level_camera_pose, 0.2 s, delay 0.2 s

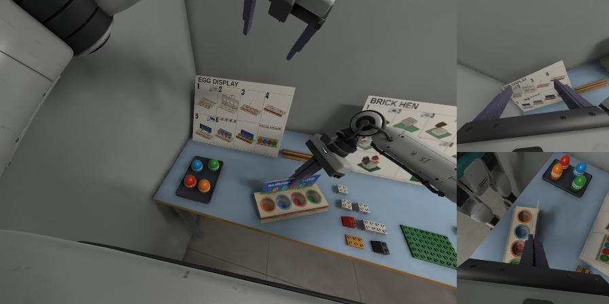R 222 469 259, -46 88 -12, -17 5 98, 2. L 101 109 446, 1 70 72, 88 34 -34, 112. Base. Head 10 50. Camera 560, 0 77 64, 100 0 0
R555617315454588488483505598002 L525527361501570572588534466112 B500500500 E500500

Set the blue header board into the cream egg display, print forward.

R555619315454588488483505598004 L525527362
